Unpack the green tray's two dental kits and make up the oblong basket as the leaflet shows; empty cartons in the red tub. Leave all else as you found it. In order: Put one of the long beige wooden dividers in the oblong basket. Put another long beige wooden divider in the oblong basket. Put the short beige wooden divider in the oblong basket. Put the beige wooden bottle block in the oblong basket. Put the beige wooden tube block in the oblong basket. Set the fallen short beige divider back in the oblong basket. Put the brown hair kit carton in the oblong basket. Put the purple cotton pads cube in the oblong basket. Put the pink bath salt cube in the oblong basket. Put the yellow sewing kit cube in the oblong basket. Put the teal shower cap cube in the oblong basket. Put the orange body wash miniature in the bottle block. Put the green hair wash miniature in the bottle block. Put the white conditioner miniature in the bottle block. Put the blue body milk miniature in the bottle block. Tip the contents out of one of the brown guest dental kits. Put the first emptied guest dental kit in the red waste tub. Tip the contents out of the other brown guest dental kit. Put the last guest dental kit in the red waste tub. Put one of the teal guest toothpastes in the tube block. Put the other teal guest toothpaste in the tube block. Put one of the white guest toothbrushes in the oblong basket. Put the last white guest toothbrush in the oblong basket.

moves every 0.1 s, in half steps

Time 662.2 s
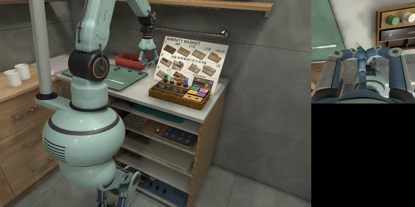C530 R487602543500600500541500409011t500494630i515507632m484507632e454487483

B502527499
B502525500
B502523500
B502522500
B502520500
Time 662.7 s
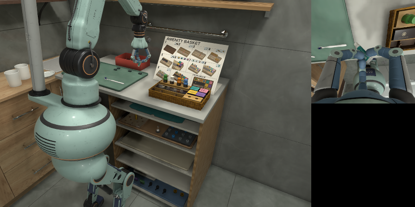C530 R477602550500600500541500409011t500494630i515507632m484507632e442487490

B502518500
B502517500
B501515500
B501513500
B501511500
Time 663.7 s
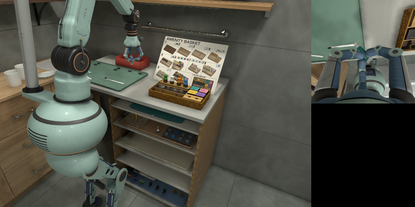C530 R466602558500600500541500409011t500494630i515507632m484507632e432487497

hold
hold
hold
hold
hold
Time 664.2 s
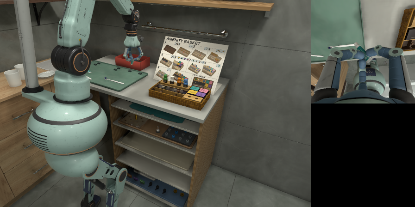C530 R466602558500600500541500409011t500494630i515507632m484507632e432487497

hold
hold
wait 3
R518502485505486497500
R539506467511470492500
R562510451516456484500
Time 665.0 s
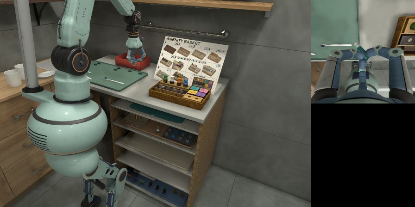C530 R472603553504600506554503416011t500494630i515507632m484507632e432486495

R578512439519444481500
R578512439517444478500
R571512446515448478500
R564512449513452478500
R559510454511458477500
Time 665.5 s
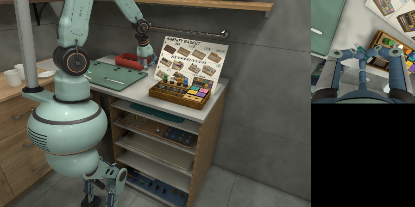C530 R491606539515595526587499451011t500494630i515507632m484507632e433484487

R555510456509460477500
R553510457507462477500
R553510457507462477500
R555508458508462475500
R555510458506464473500
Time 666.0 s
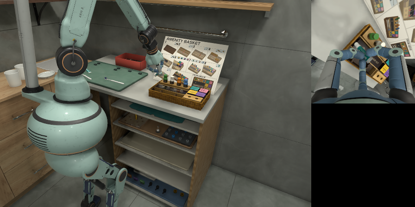C530 R505608528523589539597484481011t500494630i515507632m484507632e440485484

R557510458506464471500
R564512451507458467500
R575512442506454458500
R582512437505454452500
R589514432504450446500
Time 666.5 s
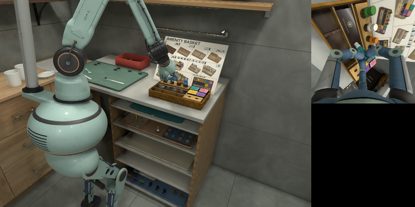C530 R527612512534575557583448520011t500494630i515507632m484507632e456491480

R596518427503448440500
R596518427501454437500
R587516432501460439500
R578514439500464443500
R564512451499472453500
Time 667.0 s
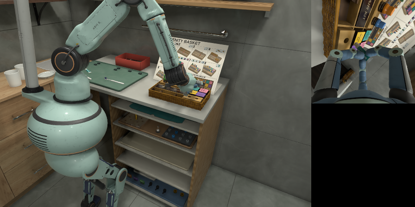C530 R551616494543554573532416543011t500494630i515507632m484507632e479506465

R546510464499482465500
R528506478499490478500
R511502492
R502500500500500498500
hold
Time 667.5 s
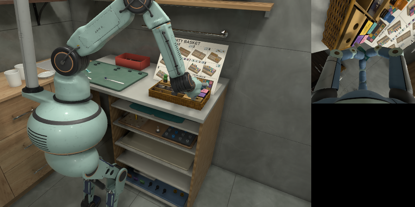C530 R556616491544548576517412545011t500494630i515507632m484507632e485513459

hold
hold
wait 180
R500500498491498507500
R500498498480496513500
R500496498475494517500
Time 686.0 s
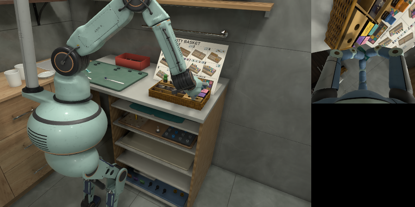C530 R556617490541555573521417551011t500494630i515507632m484507632e483511461

R502500498475494519500
R503506496480496515500
R502510498486498510500
R500506500
hold
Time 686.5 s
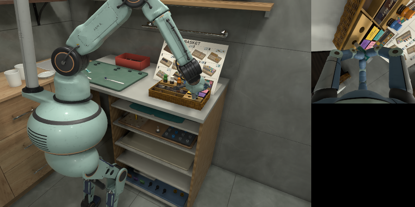C530 R556618490531570564528428564011t500494630i515507632m484507632e481509464

hold
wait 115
R500502500
R500506500498500500500
R500508500
R500508500
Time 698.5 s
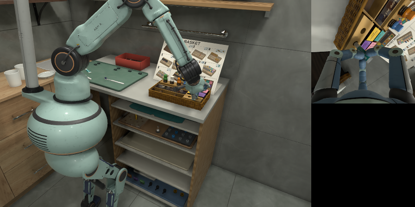C530 R556619490532570564528429565011t500494630i515507632m484507632e482509464

R500508500
R500508500
R500508500
R500510500
R500512500
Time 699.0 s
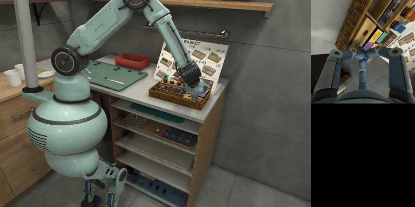C530 R556622490532570564528429565011t500494630i515507632m484507632e483510464

R500512500
R500510500
R500512500
hold
R500504498
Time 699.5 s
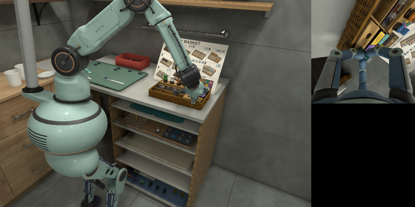C530 R556625490532570564528429565011t500494630i515507632m484507632e484512463

hold
hold
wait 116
R500504502502500502500
R498506502
hold
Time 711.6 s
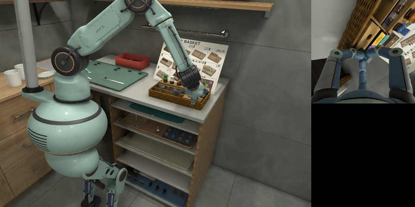C530 R556625490531570564528429564011t500494630i515507632m484507632e485513463

hold
hold
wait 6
Ri502501499m498501499
hold
Ri503503502m497503502
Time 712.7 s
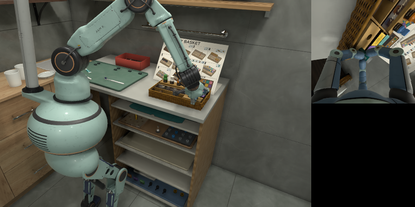C530 R555625490531570564528429564012t500494630i516508631m483508631e485513463

Ri503503502m498503502
Ri503503502m497503502
Ri503503502m497503502
Rm498502501
Ri501501501m500501501
Ri500500501m500500501
hold
Ri500500501m500500501
Rm500500501
R500498500i501500501
R497486492m500500501
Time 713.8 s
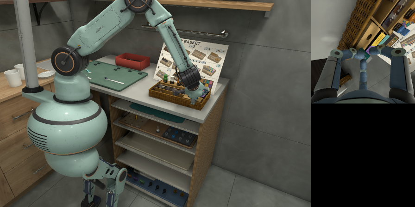C530 R555625490531570564528429564020t500494630i521512636m479512636e485513463

R492474483m499500501
R491470480i500501501
R490474484m499501501
R495486491i500500501
Ri501500501m499501501
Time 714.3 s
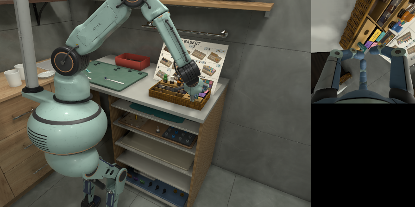C530 R553619486531570564528429564021t500494630i521513637m478513637e481508461

hold
R500500500i501501501m499500501
hold
Ri501501501m499500501
hold
Ri501500501m499501501
R498498502t500487502i505503494m495503494
R484484512t500483502i500500494m500500494
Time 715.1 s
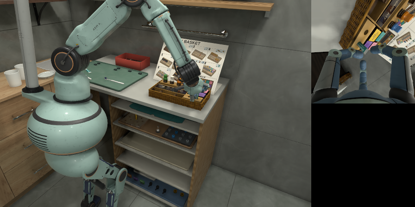C530 R553619486531570564528429564027t500491631i524514638m476514638e481508462

R466472523497498504500i498499495m502499495
R439474542495494507500t500494500
R417484558495494509500t500498500i496497499m505497499
R401494568497492510500
R399498570496492512500
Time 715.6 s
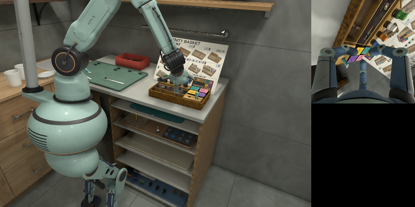C530 R532614500523574563530433568030t500477632i520511632m480511632e469498470

R396500572494492511500
R396500572494490511500
R396500572494490513500
R396500574494490513500
R396498572496492512500
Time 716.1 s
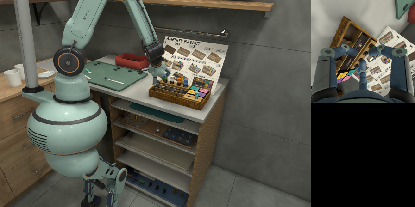C530 R503614520510580560531441574029t500477632i520511632m481511632e454490480

R396498572496492512500
R396500572494490511500
R396500572494490511500
R394500573496492514500
R396502572496492514500
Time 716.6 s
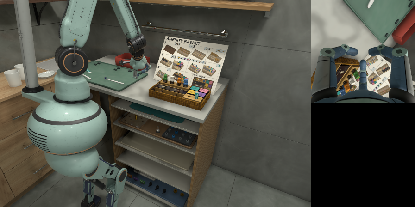C530 R477614537499583556531447579029t500477632i520511632m481511632e440485486

R396506572496492512500
R396508574496490512500
R398512572496490512500
R398514574496492514500
R398514572496492514500
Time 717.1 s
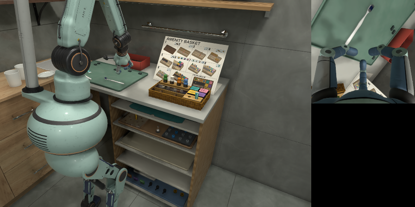C530 R446617558485585551530455584029t500477632i520511632m481511632e433486494

R398516572496492512500
R398516572496492512500
R398516574496492512500
R396516574496492514500
R396516574494492513500
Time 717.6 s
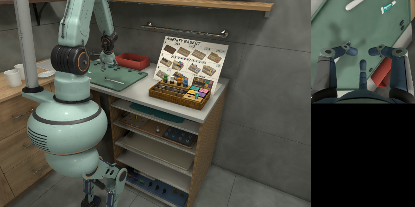C530 R417621578473585545528463588029t500477632i520511632m481511632e428491507

R400514574496492512500
R402514573496492512500
R405514569496492512500
R412514564496492512500
R418512561497494510500
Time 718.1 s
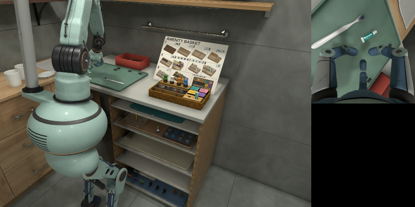C530 R390625595462584538525470592029t500477632i520511632m481511632e419500522

R427510556499494510500
R443508544499496508500
R461506531499498506500
R479502517
hold
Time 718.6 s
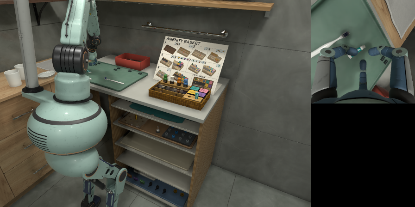C530 R378627604457583536524472593029t500477632i520511632m481511632e414506529

hold
hold
hold
R504522501
R508540503
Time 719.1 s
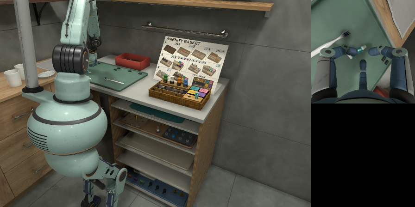C530 R379630604457583536524472593029t500477632i520511632m481511632e414507530

R507544505
R504536503
R500520500
R500506500
hold
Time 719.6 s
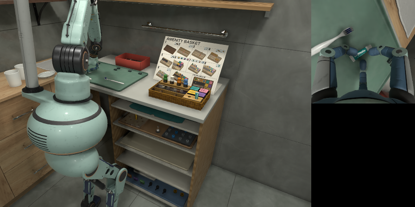C530 R380636604457583536524472593029t500477632i520511632m481511632e414512534

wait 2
R498502500
R498506500
R500510500
R502510500
R500510500
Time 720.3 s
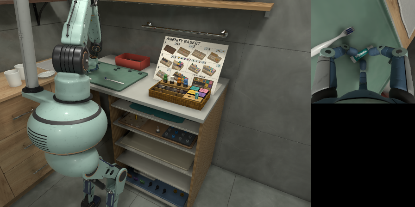C530 R380638604457583536524472593029t500478632i520511632m481511632e414513535

R500500500
Rt500499501
Rt500499501
hold
hold
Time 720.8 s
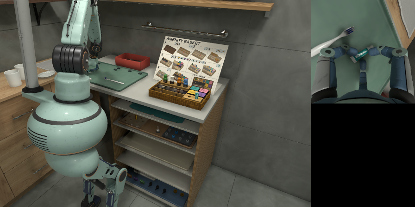C530 R380638604457583536524472593029t500478633i520511632m481511632e414513535

hold
Rt500505500i496498500m504498500
hold
Rt500505500i496498500m504498500
Rt500504500i496498500m504498500
Rt500499500i496498500m500500501
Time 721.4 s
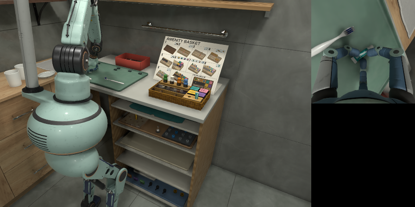C530 R380638604457583536524472593019t500483633i515509632m485510633e414513535

Ri496498501
Ri496498500m499499499
Ri496497500
Ri495497500
Ri495497500
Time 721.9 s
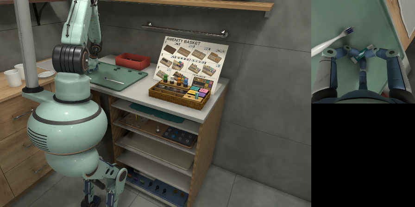C530 R380638604457583536524472593016t500481633i509505633m484509632e414513535

Ri495498500
Rt500501500i499500499m501500500
Rt500504498i497498497m504498498
Rt500506500i498498500m504498500
Rt500501500i499499500m501499500
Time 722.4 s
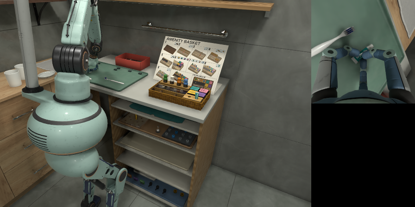C530 R380638604457583536524472593011t500483633i505502631m485510633e414513535

R500502502t500503498i498499498m503496497
Ri497499497m504495496
Rt500505498i496498498m505495497
Rt500505498m505495497
hold
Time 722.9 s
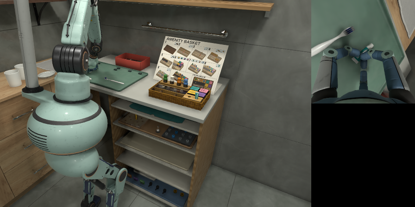C530 R380638604457583536524472593007t500483633i501501630m486510633e414513535

Rm504494497
hold
hold
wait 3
R505486497498502500500
R513472492498508502500
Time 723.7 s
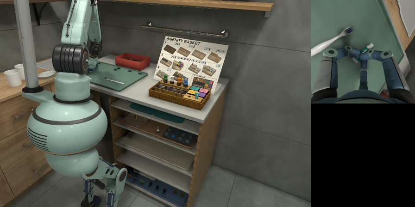C530 R380636604458583536526473593007t500483633i500500629m486510633e414512535

R536468475493522509500
R563472457488538514500
R585478444485550518500m503493497
R596486437485556522500
R601490434482560524500
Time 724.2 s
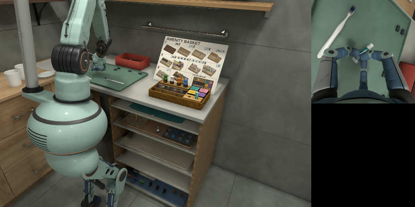C530 R401630591461581544565491575007t500483634i500500629m486510633e423502524

R601490434482560526500
R599488432484558526500
R599490434486556526500
R601490432485558530500
R601490434485558530500
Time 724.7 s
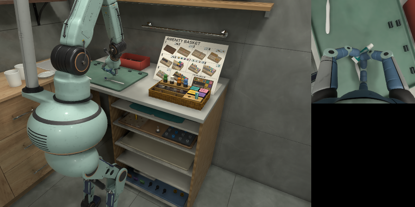C530 R429626572466578553594521528007t500483634i500500629m486510633e436496513

R599490434485558530500
R598488436487556530500
R603488432489556535500
R603490432489556535500
R603490434489556535500
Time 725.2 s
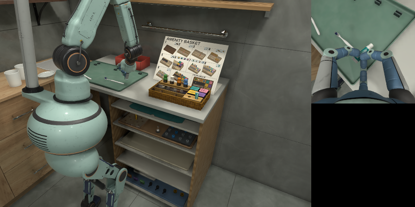C530 R457623554473574561583551475007t500483634i500500629m486510633e449495501

R600490436490556537500
R601490434492554537500
R603490432492554539500
R603490434492552539500
R600490436494550540500
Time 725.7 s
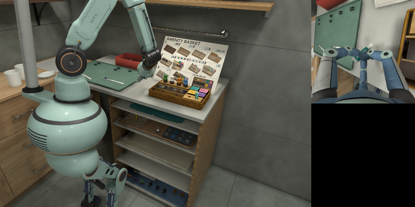C530 R485620536479570569537571440007t500483634i500500629m486510633e461497489

R601490434496552542500
R601494434496552542500
R603496432496550544500
R601498434498550544500
R603498432499550546500
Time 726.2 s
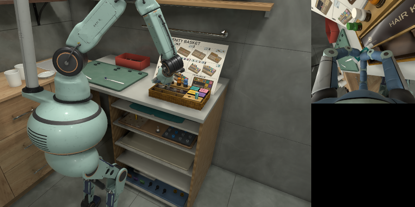C530 R513618518486564575474571435007t500483634i500500629m486510633e475503477

R601498434501548547500
R601498434501548547500
R600498436501548547500
R594498439501544545500
R583498446502538541500
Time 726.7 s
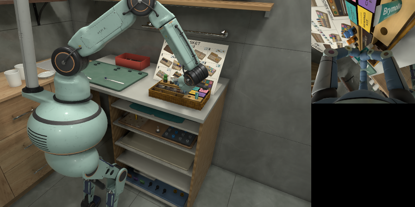C530 R540617500492558581423548457007t500483634i500500629m486510633e487515464

R563500459502530531500
R542500474503520521500
R520500489503510508500
hold
hold
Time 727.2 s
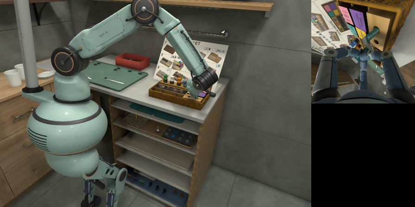C530 R548617495494556583413538468007t500483634i500500629m486510633e491521459

hold
hold
R498502500500506500500
R496506499502516500500
R492508497504520501500
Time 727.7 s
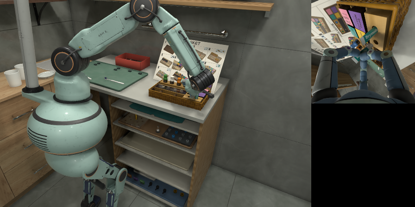C530 R548618495501555583411538476007t500483634i500500629m486510633e490520459

R494510497502514500500
R498508500
R500508500
R500508500
R500506500
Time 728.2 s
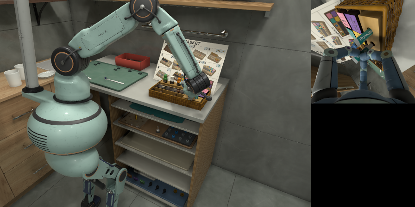C530 R547620495504555584410538480007t500483634i500500629m486510633e490520458

R500506500
R500508500
R500510500
R500510500
R500512500
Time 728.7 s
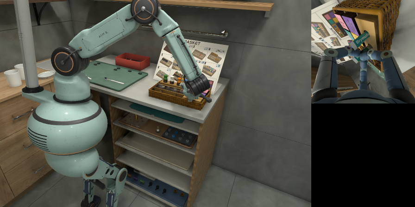C530 R547623495504555584410538479007t500483634i500500629m486510633e491521458

R500508500
hold
R500500500
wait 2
Rt500497500m498501499
hold
Rm496501502
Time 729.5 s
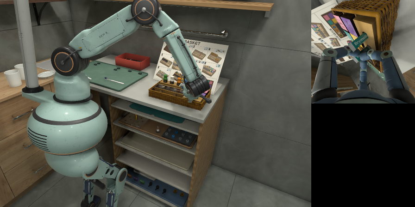C530 R547623495504555584410538479009t500481634i500500629m485510632e492522458

Rt500497501m496501502
Rt500496502m496501502
Rm496502502
Rt500496501
hold
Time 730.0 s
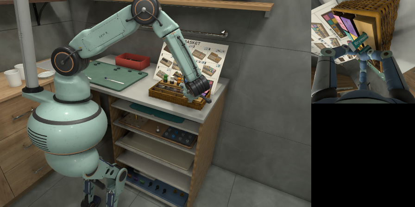C530 R547623495504555584410538479017t500476635i500500629m479512636e492522458

Rm499500501
hold
Rm500500501
hold
R498498498m500500501
R495488491
R492476483m499501501
R491470480
